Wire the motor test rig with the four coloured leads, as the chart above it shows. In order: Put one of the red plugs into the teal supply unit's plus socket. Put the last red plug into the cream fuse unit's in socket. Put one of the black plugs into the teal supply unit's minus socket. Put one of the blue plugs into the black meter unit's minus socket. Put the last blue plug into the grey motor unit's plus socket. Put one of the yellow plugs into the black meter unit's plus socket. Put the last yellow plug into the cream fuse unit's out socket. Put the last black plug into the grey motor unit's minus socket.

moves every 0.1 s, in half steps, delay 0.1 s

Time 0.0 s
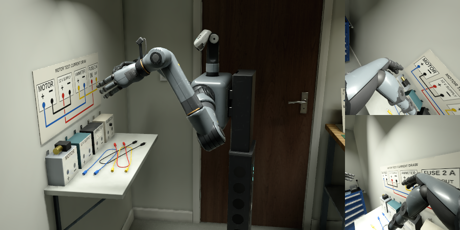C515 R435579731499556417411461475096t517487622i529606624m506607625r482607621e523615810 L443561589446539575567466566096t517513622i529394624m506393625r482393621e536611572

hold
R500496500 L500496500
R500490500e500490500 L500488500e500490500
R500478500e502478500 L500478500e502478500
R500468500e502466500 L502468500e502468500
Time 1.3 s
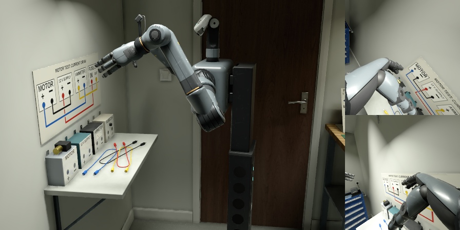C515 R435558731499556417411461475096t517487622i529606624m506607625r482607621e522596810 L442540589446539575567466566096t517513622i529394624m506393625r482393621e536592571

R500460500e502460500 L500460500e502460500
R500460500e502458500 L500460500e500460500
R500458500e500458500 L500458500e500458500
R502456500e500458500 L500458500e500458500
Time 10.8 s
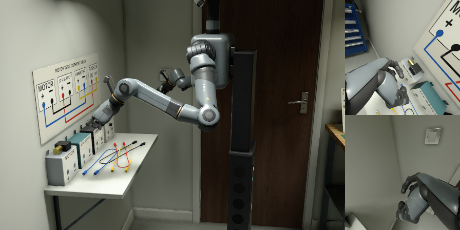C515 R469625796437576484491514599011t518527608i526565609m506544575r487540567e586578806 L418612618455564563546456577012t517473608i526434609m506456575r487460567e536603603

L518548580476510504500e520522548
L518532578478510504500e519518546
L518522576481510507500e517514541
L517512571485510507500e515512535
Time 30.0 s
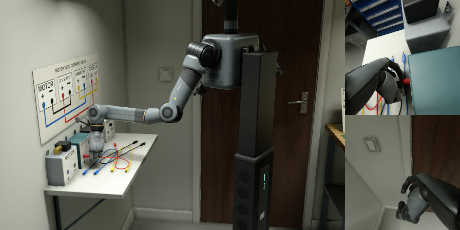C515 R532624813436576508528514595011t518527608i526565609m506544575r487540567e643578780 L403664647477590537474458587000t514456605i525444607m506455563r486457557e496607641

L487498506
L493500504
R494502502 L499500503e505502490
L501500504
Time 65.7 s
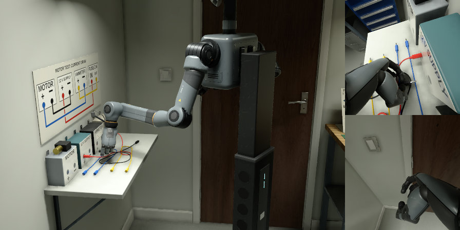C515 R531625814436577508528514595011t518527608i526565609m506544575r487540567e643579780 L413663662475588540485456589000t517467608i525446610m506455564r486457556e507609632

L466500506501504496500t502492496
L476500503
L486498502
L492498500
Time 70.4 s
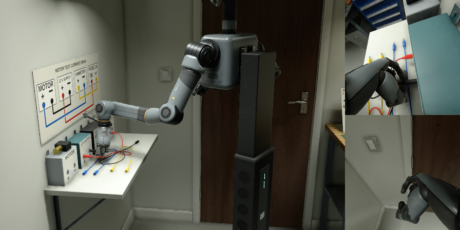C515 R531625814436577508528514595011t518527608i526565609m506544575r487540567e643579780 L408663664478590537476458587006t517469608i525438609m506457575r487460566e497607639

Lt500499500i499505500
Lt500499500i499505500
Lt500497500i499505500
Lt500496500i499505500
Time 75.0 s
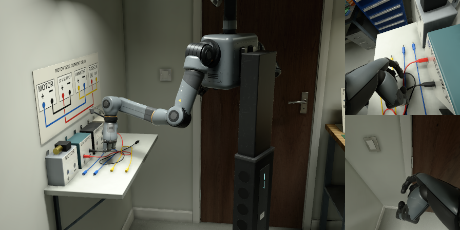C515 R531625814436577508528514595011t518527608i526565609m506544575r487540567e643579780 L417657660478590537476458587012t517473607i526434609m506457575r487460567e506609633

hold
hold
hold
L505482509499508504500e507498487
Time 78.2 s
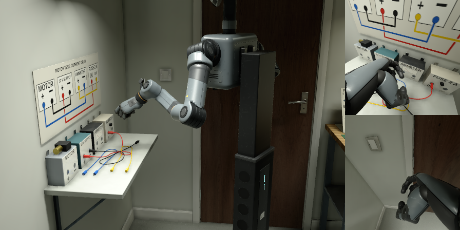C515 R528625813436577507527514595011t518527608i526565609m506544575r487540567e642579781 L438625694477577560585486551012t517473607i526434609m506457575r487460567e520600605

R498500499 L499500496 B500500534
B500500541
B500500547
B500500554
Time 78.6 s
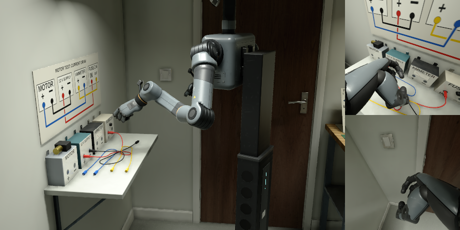C515 R514625807436577500516514598011t518527608i526565609m506544575r487540567e632579787 L437625679470577557579486560012t517473607i526434609m506457575r487460567e528600600

L500500498500498500500 B500500559
R498498498 B500500565
B500500570
B500500574
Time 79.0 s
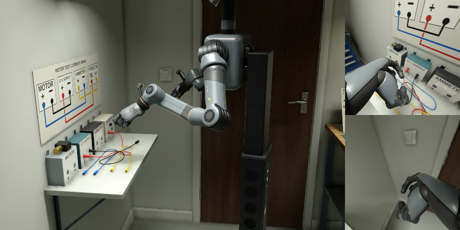C515 R493625793437577488498514599011t518527608i526565609m506544575r487540567e613579795 L440625653460577550566486574012t517473607i526434609m506457575r487460567e543600593

B500500577
B500500580
L502500500 B500500583
B500500585
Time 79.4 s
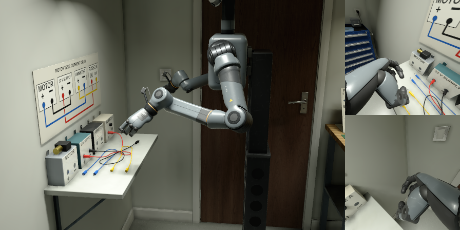C515 R469625771441577474476514596011t518527608i526565609m506544575r487540567e587579800 L451625623450577540547486587012t517473607i526434609m506457575r487460567e564600587

B500500586
B500500586
B501500585
B501500584
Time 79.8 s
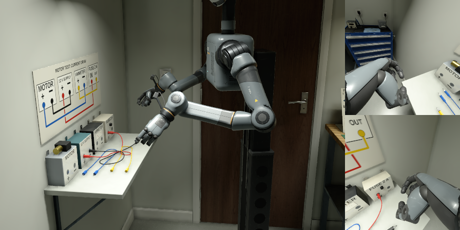C515 R450625741450577460452514587011t518527608i526565609m506544575r487540567e557579799 L470625593441577526524486596012t517473607i526434609m506457575r487460567e589600587

B500500583
B500500580
B500500576
B500500572
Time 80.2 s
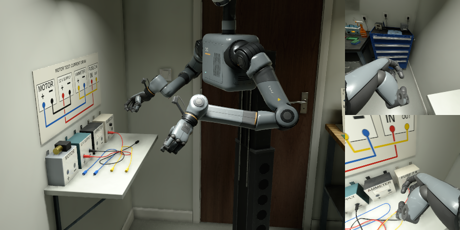C515 R440625709461577449433514573011t518527608i526565609m506544575r487540567e529579790 L495625570437577511500486599012t517473607i526434609m506457575r487460567e611600593

B500500568
B500500562
B500500556
B500500549
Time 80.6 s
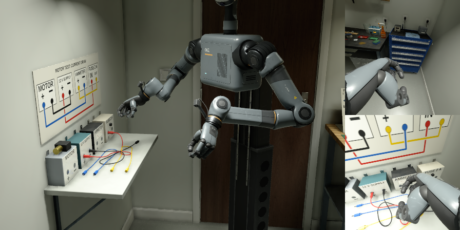C515 R438625681472577442420514558011t518527608i526565609m506544575r487540567e508579778 L519625556436577498481486597012t517473607i526434609m506457575r487460567e629600602

R500500503 B500500543
B500500537
L498500501 B500500530
B500500522
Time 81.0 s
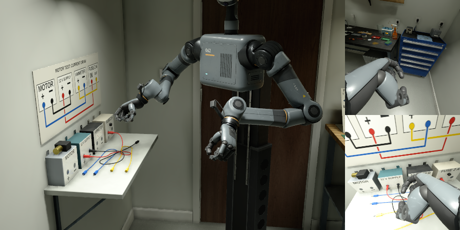C515 R439625664479577439413514547011t518527608i526565609m506544575r487540567e496579768 L535625549436577490469486594012t517473607i526434609m506457575r487460567e639600610

B500500514
R499500503 L498498501500502500500 B500500507
B506500506
R501500502 B520500515
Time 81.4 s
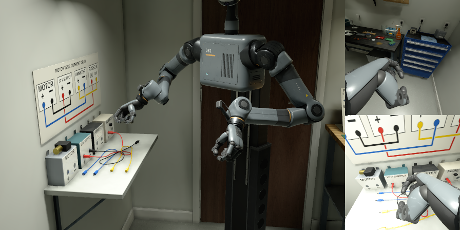C515 R439625659481577439411514544011t518527608i526565609m506544575r487540567e492579764 L540625548437577488466486593012t517473607i526434609m506457575r487460567e643600613

L496502497 B536501529
B547502540
R488506484 L491510485 B552502543
R495504487 B550502539
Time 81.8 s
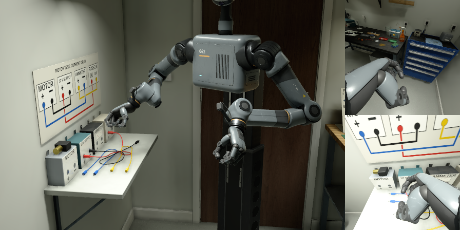C515 R431625636487576437408514536011t517527608i526565609m506544575r487540567e477579749 L540624535438576482458486590012t517473607i526434609m506457575r487460567e638600609

B541501532
R510494509 B526501520
L509492514
R507494517
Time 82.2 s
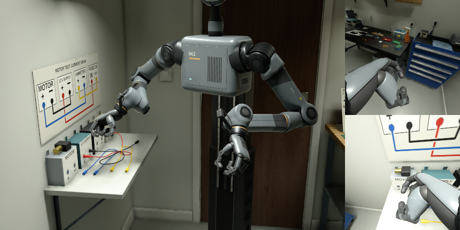C515 R424626611492577437405514528011t517527608i526565609m506544575r487540567e458579726 L541626519440577478450486586012t517473607i526434609m506457575r487460567e633600602

L503494510
hold
hold
hold
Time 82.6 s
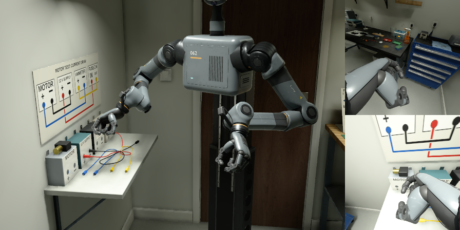C515 R425625615492576436405514529011t517527608i526565609m506544575r487540567e459579727 L542624522440576478451486586012t517473607i526434609m506457575r487460567e632600602

hold
hold
hold
hold
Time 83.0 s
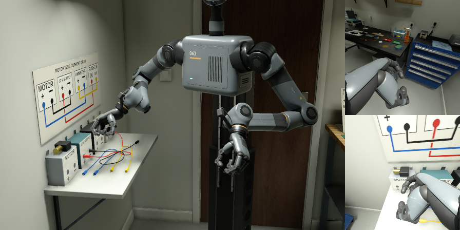C515 R424625614492577436405514529011t517527608i526565609m506544575r487540567e458579727 L541625521440577478451486586012t517473607i526434609m506457575r487460567e632600602

E497500
E483501
E458501
E427502
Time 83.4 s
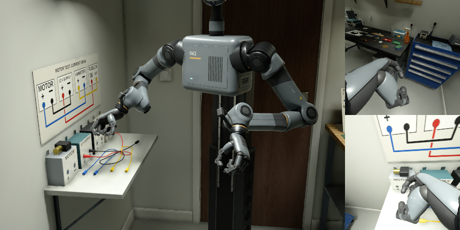C515 R424625614492577436405514529011t517527608i526565609m506544575r487540567e458579727 L541625521440577478451486586012t517473607i526434609m506457575r487460567e632600602

E396503
E370505
E351505
E340506
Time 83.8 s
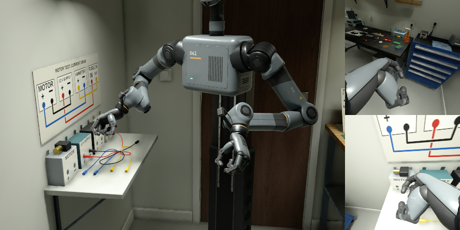C515 R424625614492577436405514529011t517527608i526565609m506544575r487540567e458579726 L542625521440577478451486586012t517473607i526434609m506457575r487460567e632600602

E336506
E341505
E355505
E376504
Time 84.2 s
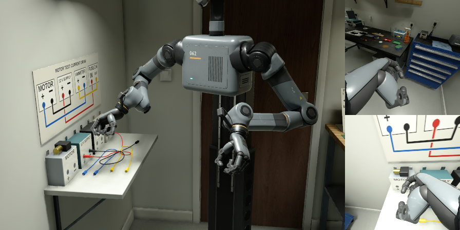C515 R424625614492577436405514529011t517527608i526565609m506544575r487540567e458579726 L541625521440577478451486586012t517473607i526434609m506457575r487460567e632600602

E404503
E436502
hold
hold
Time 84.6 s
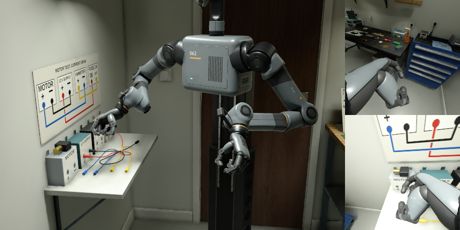C515 R424625614492577436405514529011t517527608i526565609m506544575r487540567e458579726 L541625521440577478451486586012t517473607i526434609m506457575r487460567e632600602

hold
hold
hold
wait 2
R494520506506502500500
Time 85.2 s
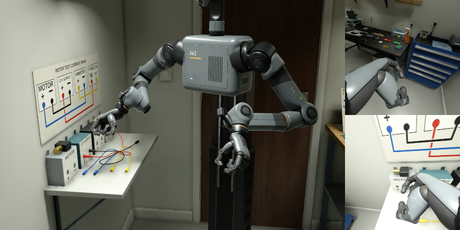C515 R424625614492577436405514529011t517527608i526565609m506544575r487540567e458579726 L541625521440577478451486586012t517473607i526434609m506457575r487460567e632600602

R488544515512504498500
R480568522518504498500
R476584528525506498500e495516480
R473592531527508497500e491518476
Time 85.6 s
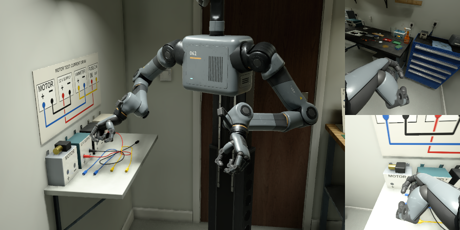C515 R421636618491583445406512532011t517527608i526565609m506544575r487540567e459581725 L542625521440577478451486586012t517473607i526434609m506457575r487460567e632600602

R474592528527508497500e494522472
R479588524521506499500e501526472
R485580518515504499500e504524475
R491564512510502499500
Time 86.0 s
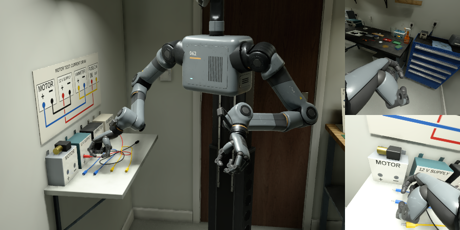C515 R416656624490591460408507539011t517527608i526565609m506544575r487540567e458586719 L541625521440577478451486586012t517473607i526434609m506457575r487460567e632600602

R496544506
R499524503
R500508500
hold
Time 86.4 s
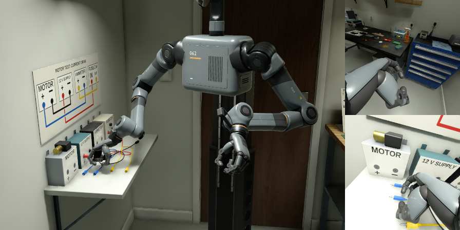C515 R415664625491593463408506539011t517527608i526565609m506544575r487540567e459589716 L541625521440577478451486586012t517473607i526434609m506457575r487460567e632600602

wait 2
R490522501500504500500
R483542500500508500500
R487546498
R495538498
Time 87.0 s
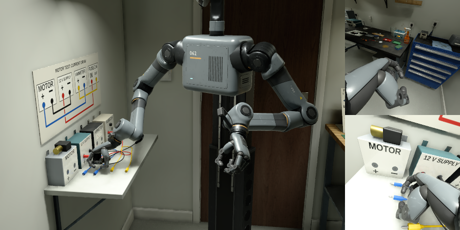C515 R413669625490593464409506542011t517527608i526565609m506544575r487540567e460591714 L542625521440577478451486586012t517473607i526434609m506457575r487460567e632600602

R500522500
hold
hold
hold
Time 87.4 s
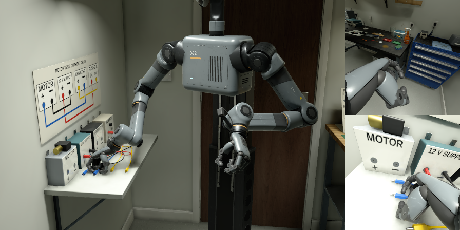C515 R413673625489592463410506542010t518528607i526565609m506544575r487540567e461594712 L542625521440577478451486586012t517473607i526434609m506457575r487460567e632600602

Rt499502500i500497500
Rt499504500i499495500
hold
Ri500495500
Ri500495500
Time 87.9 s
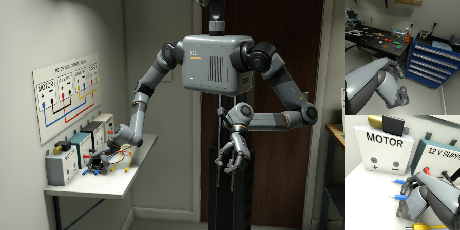C515 R413673625489592463410506542005t518531607i525561609m506544575r487540567e461594712 L542625521440577478451486586012t517473607i526434609m506457575r487460567e632600602

Rt500502501i500495500
Ri500499500
Rt500504499i499495497m500500499r500500499
Rt501509496i499490494m500500497r500500497
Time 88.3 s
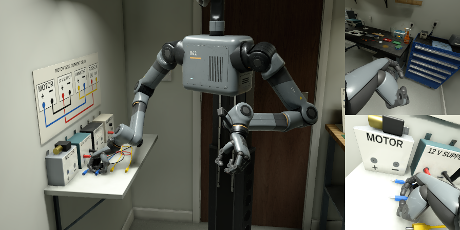C515 R413673625489592463410506542003t518532607i525558609m506544575r487540567e461594712 L542625521440577478451486586012t517473607i526434609m506457575r487460567e632600602

Rt501512494i499487492
Rt501508496i499491495m500500497r500500497
R499496503t501506498i499494497m500500497r500500497
R501488502t501505498i499495498m500500497r500500497e491492503
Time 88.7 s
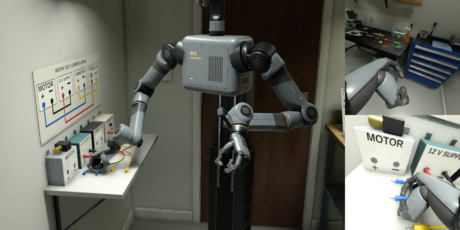C515 R413673625489592463410506542001t517533606i525555608m506544571r487540563e461594712 L542625521440577478451486586012t517473607i526434609m506457575r487460567e632600602

R501476502m500500497r500501498
R500470500r500501498
R500466500t502507498i500493497m500500497r500501498
R500468500m500500497r500501497
